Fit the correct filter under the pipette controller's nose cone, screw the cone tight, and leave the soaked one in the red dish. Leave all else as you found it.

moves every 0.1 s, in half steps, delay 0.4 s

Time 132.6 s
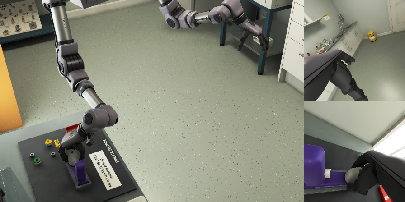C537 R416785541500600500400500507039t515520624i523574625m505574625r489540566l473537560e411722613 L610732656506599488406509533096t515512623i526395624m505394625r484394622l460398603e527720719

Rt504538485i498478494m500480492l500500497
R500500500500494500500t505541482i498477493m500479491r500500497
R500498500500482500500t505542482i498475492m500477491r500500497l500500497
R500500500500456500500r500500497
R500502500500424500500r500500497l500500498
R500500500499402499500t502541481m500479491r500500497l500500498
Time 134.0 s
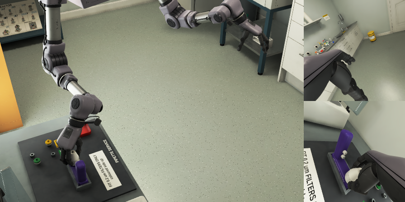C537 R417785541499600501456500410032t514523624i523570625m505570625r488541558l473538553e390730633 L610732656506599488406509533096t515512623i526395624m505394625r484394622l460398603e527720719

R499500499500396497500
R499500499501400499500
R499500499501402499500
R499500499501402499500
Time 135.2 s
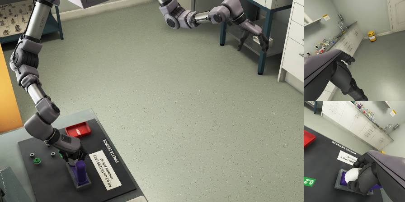C537 R416785541500600499597500525032t515523624i523570625m505570625r488543555l472540551e367712606 L610732656506599488406509533096t515512623i526395624m505394625r484394622l460398603e527720719

R504498501503428503500
R504498501503452503500
R504498501501476501500
hold
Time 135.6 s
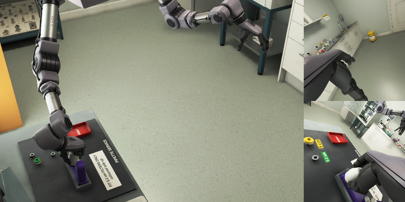C537 R416785541501600499552500585032t515524624i523571626m505570625r488543555l472540551e392709592 L610732656506599488406509533096t515512623i526395624m505394625r484394622l460398603e527720719

hold
hold
Rt503525493i499486497m500488496
Rt500502500i500499500m500499500
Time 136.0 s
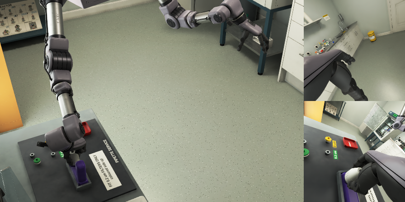C537 R416785541501600500524500597032t515524624i523571626m505570625r488543555l472540551e406703587 L610732656506599488406509533096t515512623i526395624m505394625r484394622l460398603e527720719

Rt500499500i500501500m500501500
R500500500500502500500
R500500500500514500500t500500499i500501500m500501500
R500500500500534500500
R499502499500568500500t500497500i500504500m500504500
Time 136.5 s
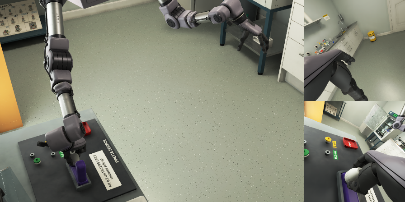C537 R416785541500600500525500597033t515522624i523571626m505571625r488543555l472540551e406703587 L610732656506599488406509533096t515512623i526395624m505394625r484394622l460398603e527720719

R497502500500594500500t500493500i501508499m500507500r500498504l500499504
R496500501500606500500t500494500i501507499r500497506
R499498501500610497500t500497501i500502500m500502500r500498507l500499504
R501498501500612497500t500501500i500498500r500499506l500499505
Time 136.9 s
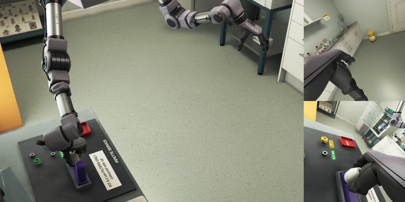C537 R417785541500600500536500593037t515520624i523573626m505572625r488543555l472540551e402705589 L610732656506599488406509533096t515512623i526395624m505394625r484394622l460398603e527720719

R500500503500610497500r500500505
R500502503499610499500l500499504
R499502501499608499500r500500502
R503498500497604497500
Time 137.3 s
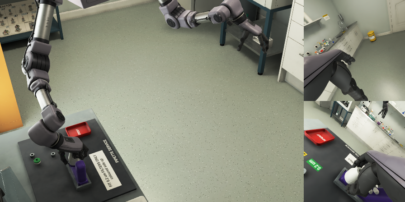C537 R416785541499600500590501544050t515514624i524580625m505579625r489541561l473539554e377712600 L610732656505599488406509533096t515512623i526395624m505394625r484394622l460398603e527720719

R503498500496602499500
R503500500497600500500
R501500499497602500500
R499500499497606500500
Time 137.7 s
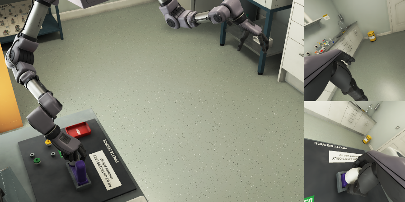C537 R416785541498600501594502466046t515516624i523578625m505578625r489540566l473538559e359714616 L610732656505599488406509533096t515512623i526395624m505394625r484394622l460398603e527720719

R500500500499610501500
R500500500497610503500
R503500497497612503500
R501500499500612503500
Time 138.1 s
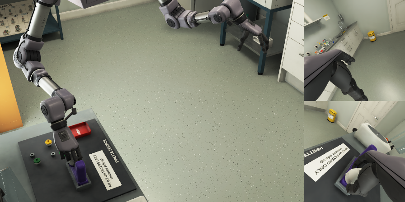C537 R416785541500600502546501411046t515516624i523578625m505578625r489540566l473538559e364722631 L610732656506599488406509533096t515512623i526395624m505394625r484394622l460398603e527720719

R501500499500612503500
R499498499500610503500
R499498499501608504500
R500498500503612503500
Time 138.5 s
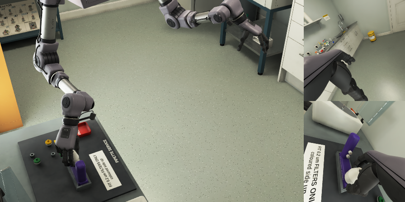C537 R416785541501600500467501406046t515516624i523578625m505578625r489540566l473538559e383729635 L610732656506599488406509533096t515512623i526395624m505394625r484394622l460398603e527720719

R501498499501610501500
R499498499500610503500
R499498499503610503500
R500496500504596501500
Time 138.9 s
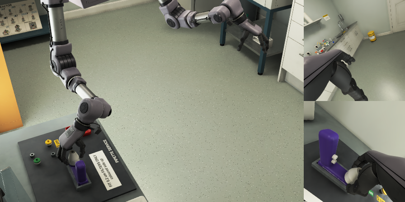C537 R416785541501600500409501460046t515516624i523578625m505578625r489540566l473538559e402728624 L610732656506599488406509533096t515512623i526395624m505394625r484394622l460398603e527720719

R500494500501576501500
R499498504501548501500
hold
R500500500
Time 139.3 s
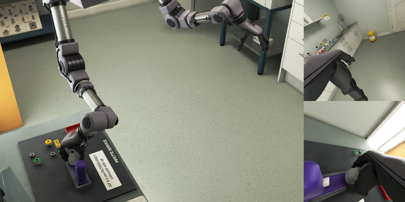C537 R417785541501600499408501538046t515516624i523578625m505578625r489540566l473538559e414718606 L610732656506599488406509533096t515512623i526395624m505394625r484394622l460398603e527720719

hold
R500500500500500500500m500499500
Rt500503500i500497500m500496500
Rt500504500i500496500m500495500
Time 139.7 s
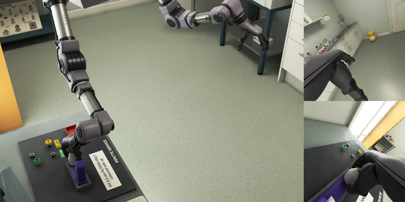C537 R416785541500600500428500570046t515516624i523578625m505578625r489540566l473538559e417711598 L610732656506599488406509533096t515512623i526395624m505394625r484394622l460398603e527720719

Ri500495500m500495500
Rt500504500i500496500m500495500
Ri500496500m500495500
Rt500499500i500496500m500495500
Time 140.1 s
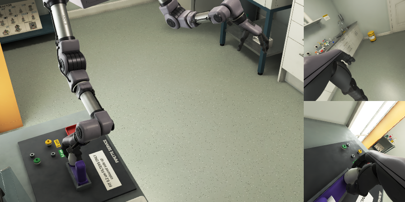C537 R416785541500600500428500570045t515517624i523577625m505576625r489540566l473538559e417711597 L610732656506599488406509533096t515512623i526395624m505394625r484394622l460398603e527720719

R501500499500486500500t500508499m500496498r500500499
R501500499500464500500t502526493i499489497m500489495r500500497l500500498
R501500499499436499500t504541485i499481494m500482492
R500500500500410500500t504541483i498478493m500479491r500500497l500500497
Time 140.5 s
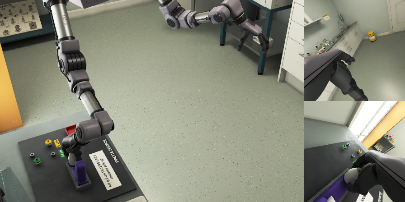C537 R416785541500600500428500570036t515520624i523572625m505571626r489540566l473538559e417711597 L610732656506599488406509533096t515512623i526395624m505394625r484394622l460398603e527720719

R500500500500398500500t504541483i498477493m500477491r500500497
R500500500500392500500l500500498
R500500500499390499500i498477493r500500497l500500498
R500500500499392499500t505541482r500500497l500500498
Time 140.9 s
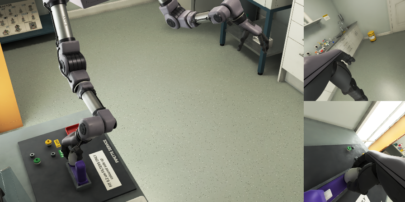C537 R417785541500600500412500548032t515523624i523572625m505570625r489540564l473538558e415716603 L610732656506599488406509533096t515512623i526395624m505394625r484394622l460398603e527720719

R500500500497392500500
R501500499499392501500r500501497l500501498
R501500499500394500500
R501500499500392497500
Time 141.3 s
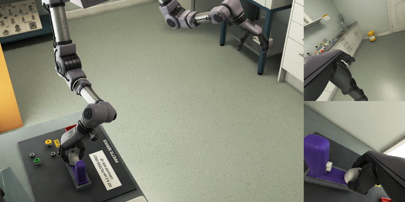C537 R416785541500600501404500473032t515523624i523571625m505569625r489540561l473538555e406726621 L610732656506599488406509533096t515512623i526395624m505394625r484394622l460398603e527720719

R500500500500394497500m500477490r500501499l500501498
R500500500499392499500
R501500499500394500500
R501500499501392499500
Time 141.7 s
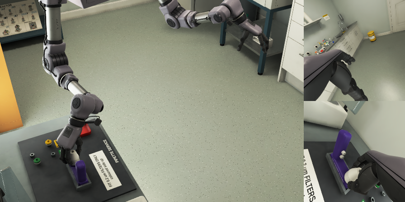C537 R416785541499600500453500411032t514523624i523571625m505570625r488541557l473538553e388730634 L610732656505599488406509533096t515512623i526395624m505394625r484394622l460398603e527720719

R500500500501396499500
R500500500501398499500
R500502500501402499500
R500502500501398499500
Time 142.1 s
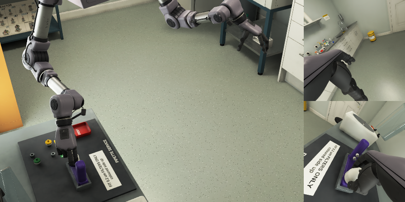C537 R416785541499600500531500405032t514523624i523571625m505569625r488542556l472539551e367724633 L610732656505599488406509533096t515512623i526395624m505394625r484394622l460398603e527720719

R501500501501396499500
R501500501503394500500
R500500500503392500500
R500500500503392500500
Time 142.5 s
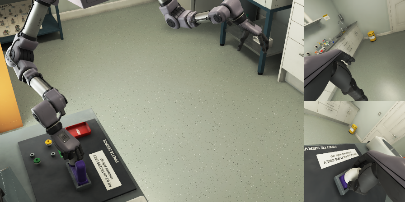C537 R416785541499600500588500452032t514523624i523571625m505569625r488542556l472539551e357715620 L610732656506599488406509533096t515512623i526395624m505394625r484394622l460398603e527720719

R500500500501392501500
R501500501503390503500
R503500503503400503500
R503498503503420503500
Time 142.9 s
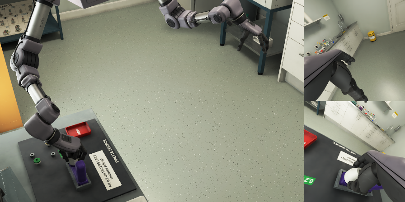C537 R416785541500600499596500529032t515523624i523571625m505569625r488542556l472539551e370712604 L610732656506599488406509533096t515512623i526395624m505394625r484394622l460398603e527720719

R503498503501444504500
R503498503501472504500
hold
hold
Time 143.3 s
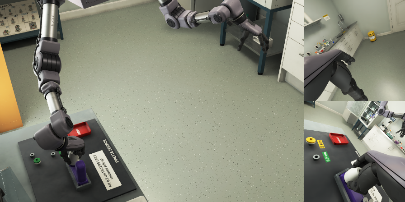C537 R416785541502600499549500587032t515523624i523571625m505569625r488542556l472539551e396707591 L610732656506599488406509533096t515512623i526395624m505394625r484394622l460398603e527720719

hold
hold
hold
Rt503527492i499486497m500486495l500501500
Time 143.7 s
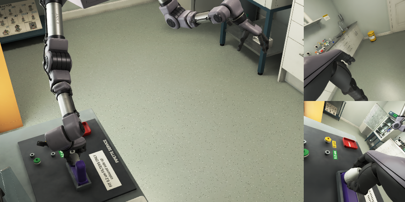C537 R416784541501600500525500597032t515523624i523571625m505569625r488542556l472539551e405704588 L610732656506599488406509533096t515512623i526395624m505394625r484394622l460398603e527720719

R500500500t500505499i500498499m500497499l500501500
Rt500499500i500501500m500501500l500499500
R500500500500502500500l500499500
R500500500500516500500t500500499m500501500
R500500500500534500500t500500499i500501500
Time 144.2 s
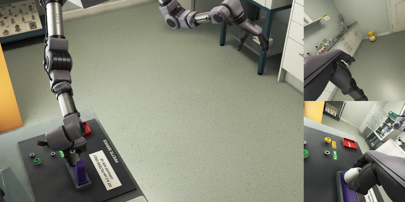C537 R417784541500600500525500597032t515523624i523571625m505569626r488542556l472540551e406704588 L610732656506599488406509533096t515512623i526395624m505394625r484394622l460398603e527720719

R497502500500566500500t500497500i500504500m500504500
R496502499500594500500t500493500i501508500m500506500r500499504l500499503
R496500501500608500500t500494501i501506500r500499505l500499505
R500498503500608497500t500498501i500502500r500500506l500499506
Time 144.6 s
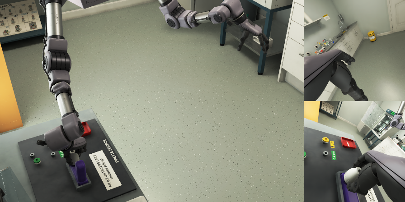C537 R417784541500600500533500595037t515520624i523573625m505572626r488542556l472539551e404704588 L610732656506599488406509533096t515512623i526395624m505394625r484394622l460398603e527720719

R501498501500612497500i500499500r500499506l500499505
R499500501500610497500t500502500i500498500
R499502501499606499500i500498500r500499503l500500502
R501502501499606499500
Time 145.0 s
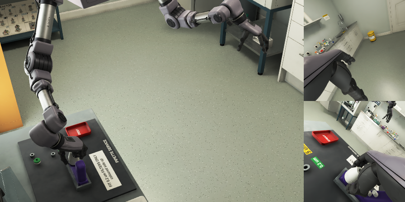C537 R416785541498600500585501553049t515514624i523580625m505577626r488541560l473538555e383711597 L610732656505599488406509533096t515512623i526395624m505394625r484394622l460398603e527720719

R504500501497604497500
R503498500496600499500
R501498499497602500500
R501500499497606500500
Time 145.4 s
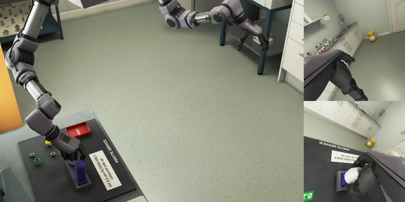C537 R416785541498600501597502475046t515516624i523578625m505578626r489540565l473537559e361712612 L610732656505599488406509533096t515512623i526395624m505394625r484394622l460398603e527720719

R500500500497608500500
R501500499497608503500
R501500499497608503500
R501500499499608501500
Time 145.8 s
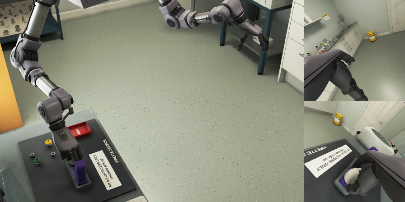C537 R416784541500600502554501416046t515516624i523578625m505578626r489540566l473538559e360719627 L610732656506599488406509533096t515512623i526395624m505394625r484394622l460398603e527720719

R500500500500612503500
R501500499500612503500
R501498499500610503500
R500498500500610503500
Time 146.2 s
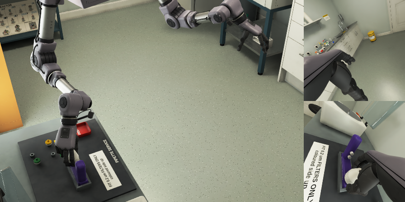C537 R416785541501600501477501403046t515516624i523578625m505578626r489540566l473538559e377728635 L610732656506599488406509533096t515512623i526395624m505394625r484394622l460398603e527720719

R500498500501608504500
R500500500503612503500
R500498497501612501500
R499496499501608501500
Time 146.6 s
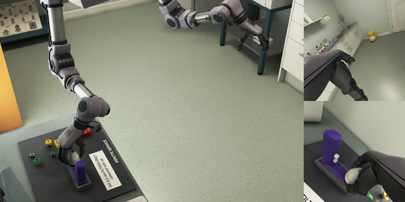C537 R416785541501600500413501450046t515516624i523578625m505578626r489540566l473538559e398729628 L610732656506599488406509533096t515512623i526395624m505394625r484394622l460398603e527720719

R499496501501598501500
R500496500501574501500
R501498501503544500500
R499500501503518500500
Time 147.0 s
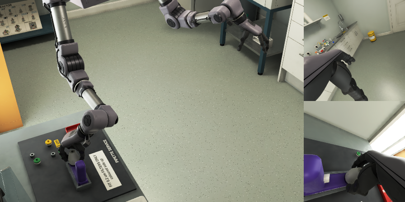C537 R416785541501600499404501530046t515516624i523578625m505578626r489540566l473538559e412721611 L610732656506599488406509533096t515512623i526395624m505394625r484394622l460398603e527720719

R499500501
hold
Rm500499500
Rt500504500i500496500m500495500
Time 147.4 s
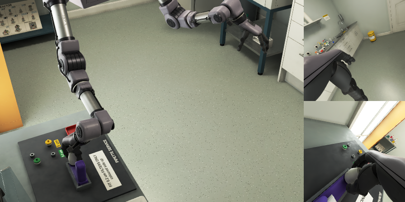C537 R416784541500600500428500569046t515516624i523578625m505578626r489540566l473538559e416711598 L610732656506599488406509533096t515512623i526395624m505394625r484394622l460398603e527720719

Rt500505500i500495500m500494500
Ri500495500m500494500
Rt500504500i500495500m500494500
Rt500499500i499495500m500499499
Rt501510498i500495499m500494498
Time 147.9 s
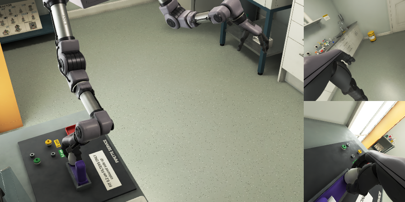C537 R416784541500600500429500570042t515518624i523576625m505575626r489540566l473538559e417711597 L610732656506599488406509533096t515512623i526395624m505394625r484394622l460398603e527720719

R501500499500486500500t502527492i499488497m500487495r500500498l500500498
R501500499500464500500t504542484i498480494m500480492r500500497
R500500500500436500500t504542482i498478493m500479491l500500497
R500502500500410500500t504542482i498476492m500477490r500500497
R501502501499396499500r500500497l500500498
